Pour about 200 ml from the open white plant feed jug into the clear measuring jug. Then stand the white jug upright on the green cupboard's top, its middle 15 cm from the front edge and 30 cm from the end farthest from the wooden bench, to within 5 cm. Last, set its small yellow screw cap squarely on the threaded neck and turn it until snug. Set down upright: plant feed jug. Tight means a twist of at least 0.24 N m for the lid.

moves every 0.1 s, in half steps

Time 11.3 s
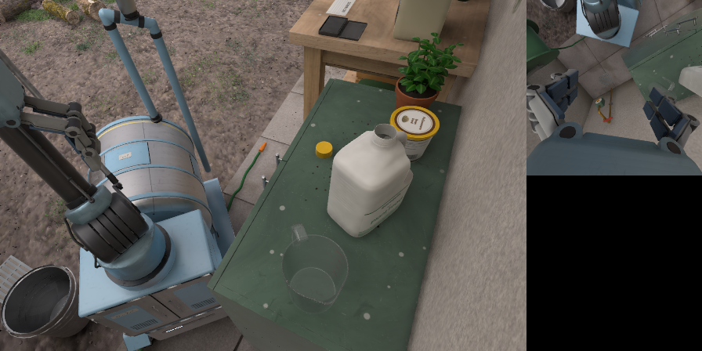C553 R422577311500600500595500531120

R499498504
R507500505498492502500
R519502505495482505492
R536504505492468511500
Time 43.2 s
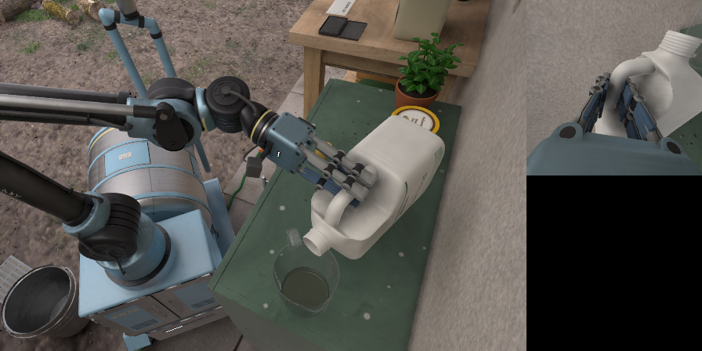C553 R525609322577524442482597516023

R522480528476500527500
R517472533476500525500
R513468538474500524500
R510476544474498524500
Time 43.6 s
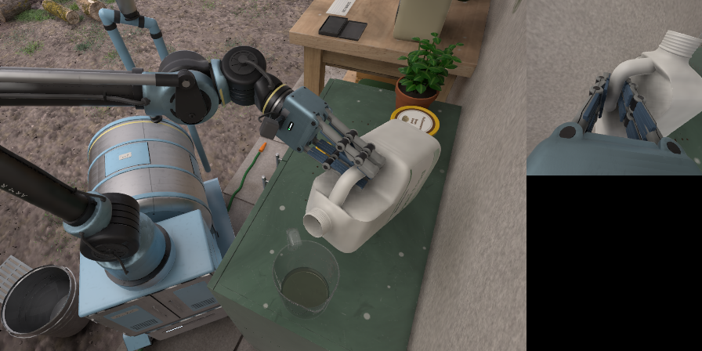C553 R529604328571529436461592498023

R507490546476498525500
R505504547476498525500
R507514548474500524500
R507518548474500524500
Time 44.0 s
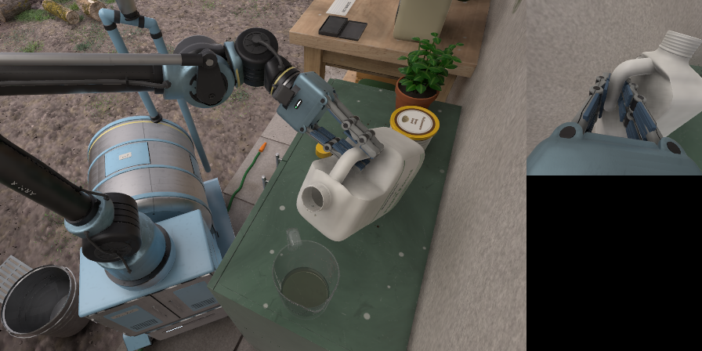C553 R530606337566530431444581482023

R507520548476500525500
R507520546476498527500
R507522546474498526500
R505522545474500526500
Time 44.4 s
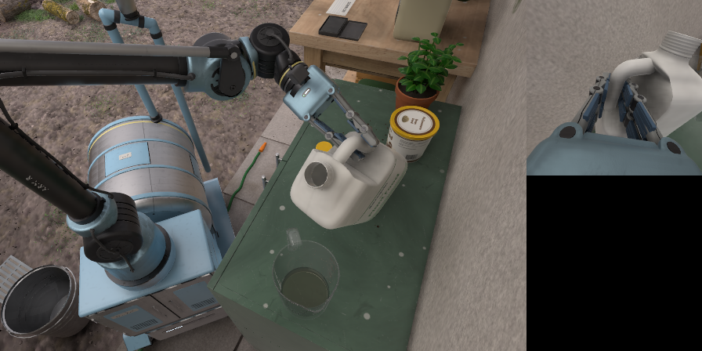C553 R531610345560530426429563468023

R507522548474500526500
R507520546474500528500
R507520546474500528500
R505520545474500528500
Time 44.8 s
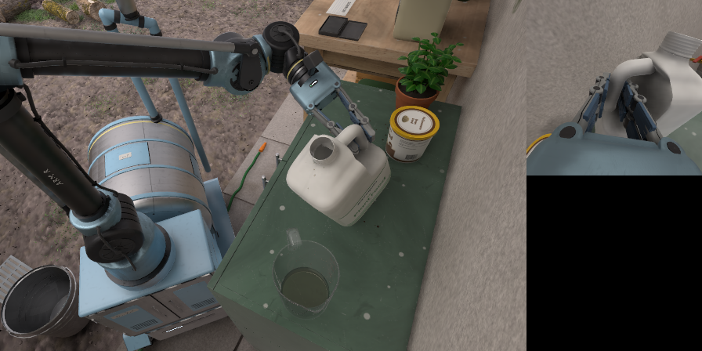C553 R533615354553527420418540459023

R507520546474498528500
R505520545472498528500
R507522546474498528500
R507532546474500528500
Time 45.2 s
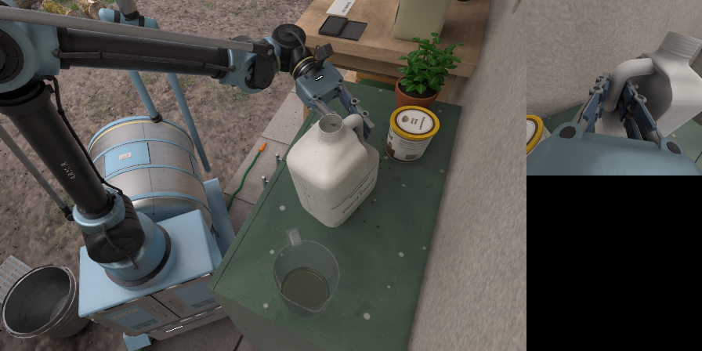C553 R534620363549523416413515454023

R506546541476500527500
R504566527483500518500
R500574512
R499560504498500502500
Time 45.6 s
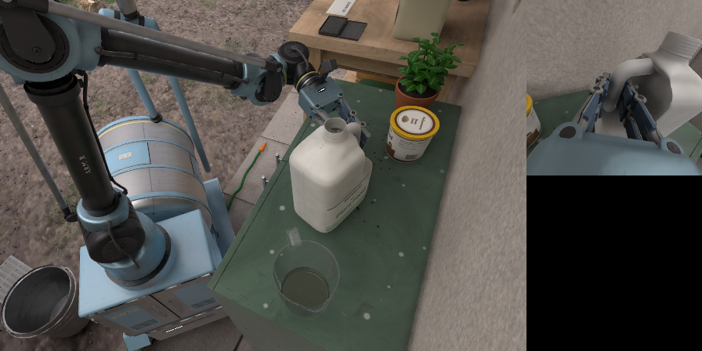C553 R535631367547519414412503453023

R498536502
R500518502
R500512502
hold
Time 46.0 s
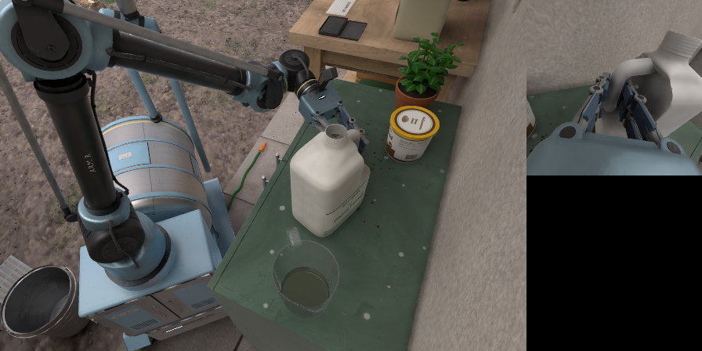C553 R535636367546519413412500453024

hold
R500496502
hold
hold
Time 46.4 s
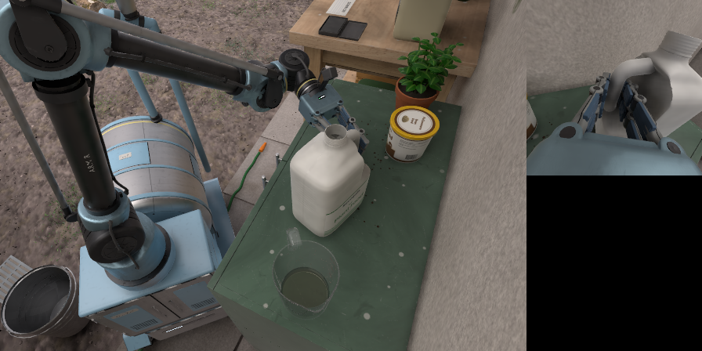C553 R535636367546519413412501453023

hold
R498496502503500496500
hold
hold
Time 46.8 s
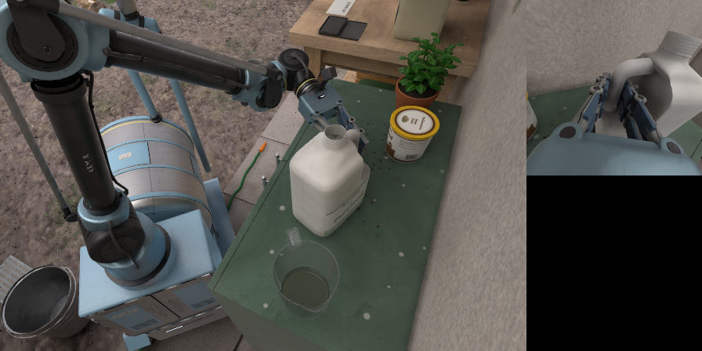C553 R535636367546520414412501453023

hold
R499498504500500498517
R500500502498500502500
hold
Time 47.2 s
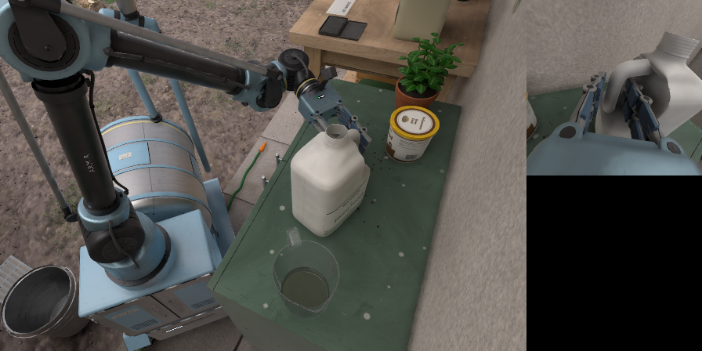C553 R535636367546519413412500453041

hold
hold
R496500512
R489502523
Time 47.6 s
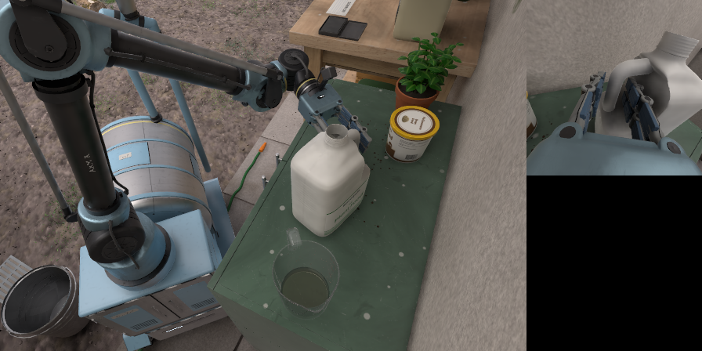C553 R534636368546519413412500453041

R480496541500500502500
R469486556500500502503
R468468564502498512500
R473450559508496529506
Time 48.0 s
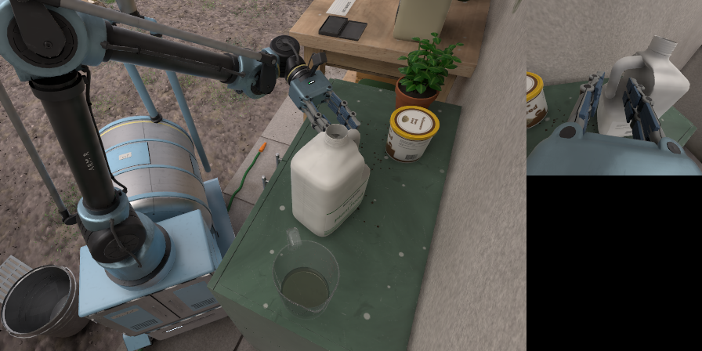C553 R529632378546523414412496452046

R481456548515494549500
R489482537519490561504
R494510527523484566500
R496526526527480565504
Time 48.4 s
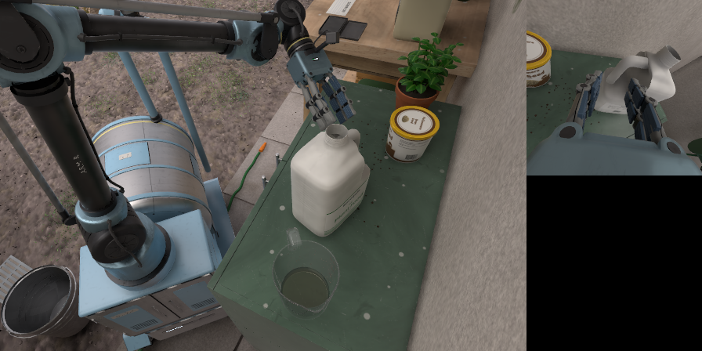C553 R527630385537552423424469443054

R496532528529476561500
R496534528532474557504
R496534528536470556500
R496536530539468552504
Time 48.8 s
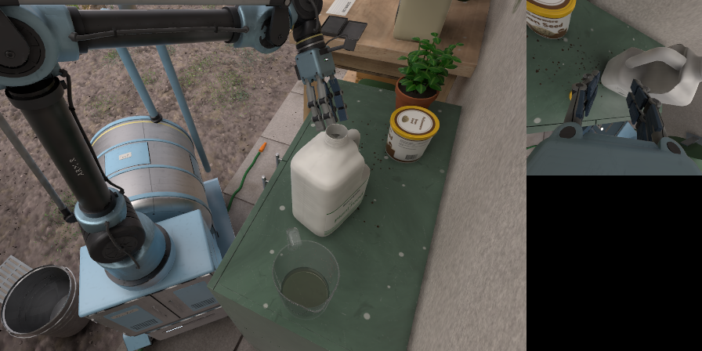C553 R526636390525576440447459426059

R498536530544464547500
R498536530546462543504
R496536530549460538500
R497540532550460532500
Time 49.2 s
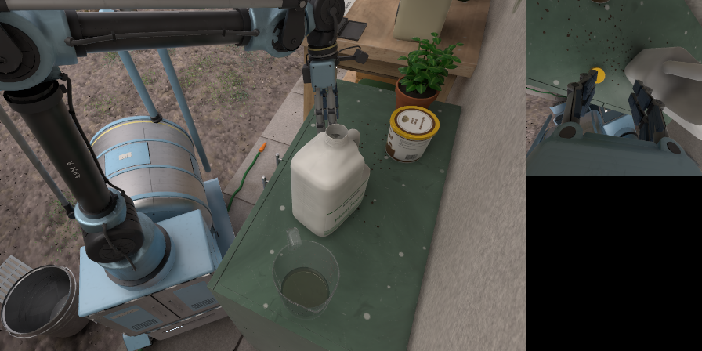C553 R525645397508597476484477404068

R496546528547464523500
R499554522538472516500
R498554514525482510500
R501550506512492504503
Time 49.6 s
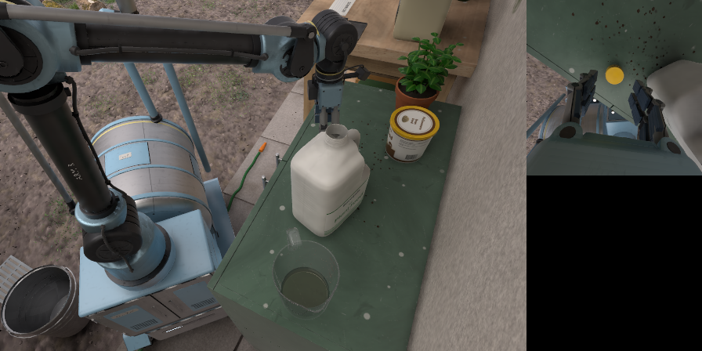C553 R525655400500600499503499400068

R500532502
R500514500
hold
hold
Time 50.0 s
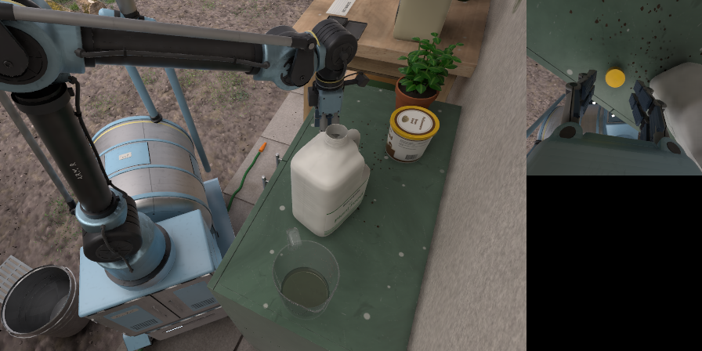C553 R525658400500600500503500400071

hold
hold
R498510502500500500497
R498522500500502500495
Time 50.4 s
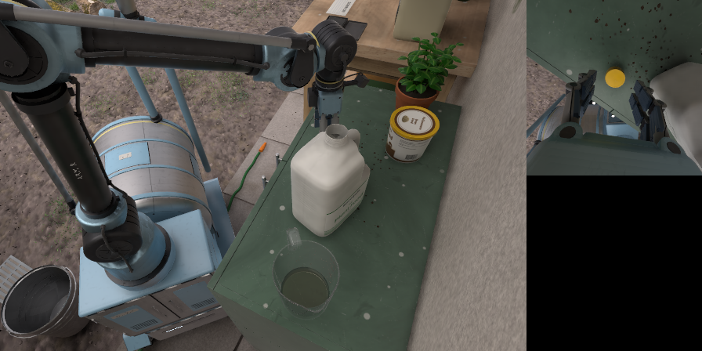C553 R525660400500600500503500400071

R498540500
R500550500
R500550500
R500542500500500502495
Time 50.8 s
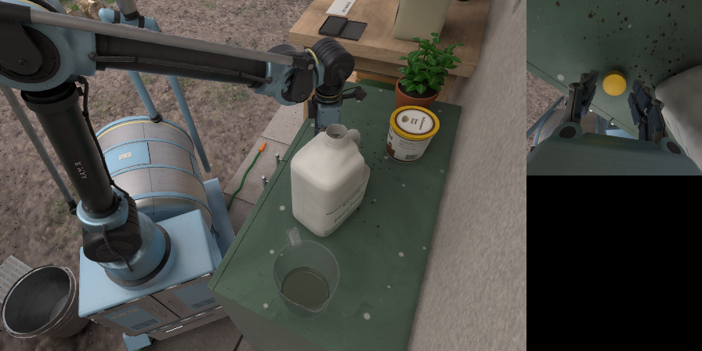C553 R525669400500600500502500400063

R498530502
R500520502
R500510502
hold
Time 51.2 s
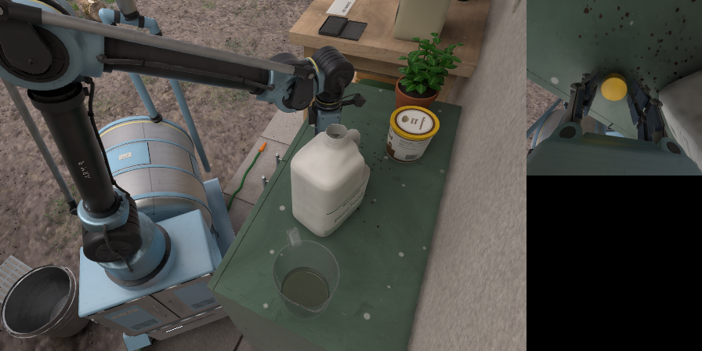C553 R525673399499600500502500400062

hold
R500498502500500500460
R500498502500500500460
R500498502500500500460
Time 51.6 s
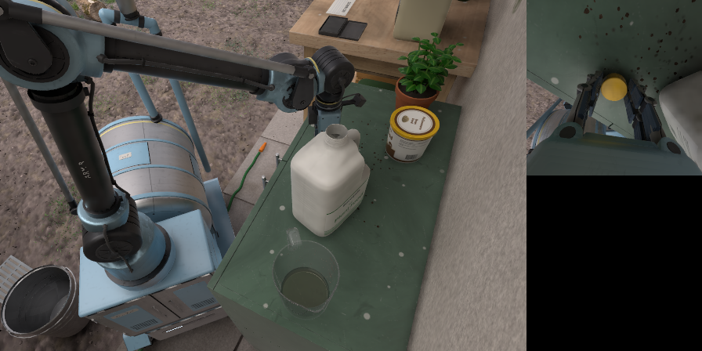C553 R525673399499600500502500400045

R498500502500500500460
R500500502500500500490
R500500502500500500490
R499500504500500500490
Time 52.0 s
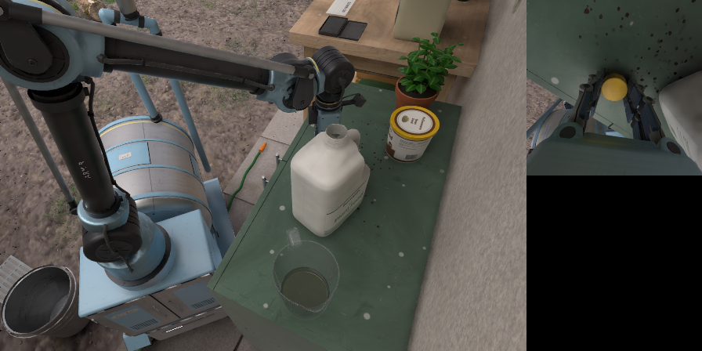C553 R525673400499600500502500400045

hold
hold
hold
hold
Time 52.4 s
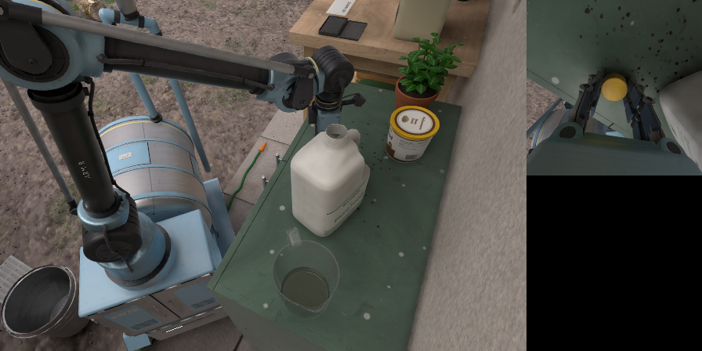C553 R525673400499600500502500400045

hold
R500478500
R498452498500502500500
R496418487500504500500
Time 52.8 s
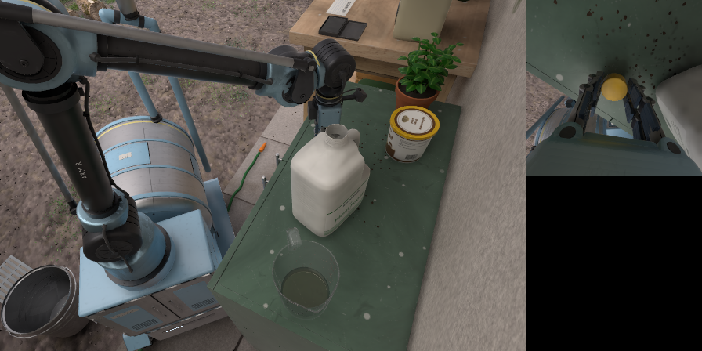C553 R525667399499600500501500400045

R494398475500506500500
R490386460500508500500
R487386452498510498500
R486386447498512498500
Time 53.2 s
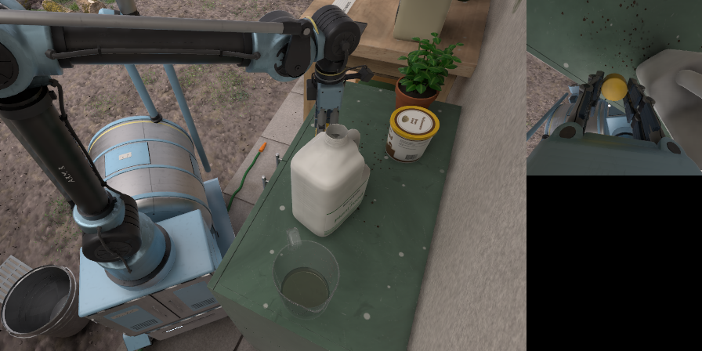C553 R523645391500600500495500400045

R486386447498512500500
R486388445500510500500
R486388445500510500500
R486388445498512500500
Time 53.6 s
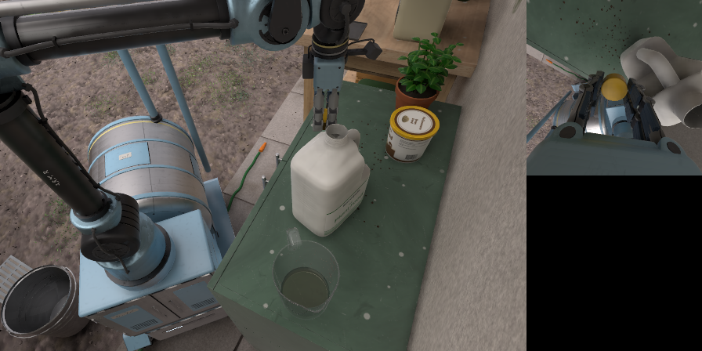C553 R520622380500600501488501401045

R486388447498512500500
R482392441498512500500
R482402433500514500500
R482426429498514500500
